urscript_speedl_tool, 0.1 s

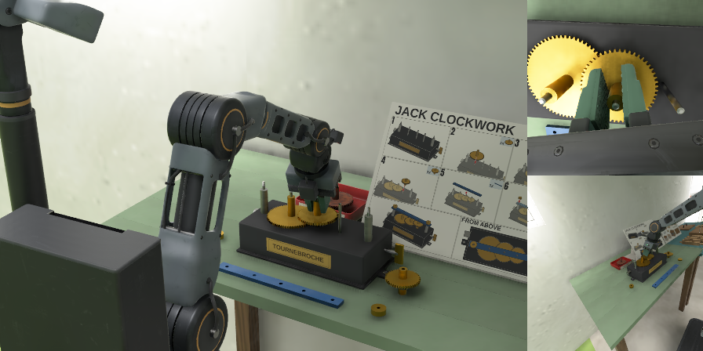R 89 771 1600, 14 92 37, 93 0 -37, 16. Base. Camera 893, -1 41 91, 100 3 0

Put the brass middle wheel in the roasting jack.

speedl(in_tool([-0.006, -0.002, 0.022, 0.00, 0.00, 0.00]), a=5)
rq_move(255)
set_base([0.000, 0.000, 0.00])
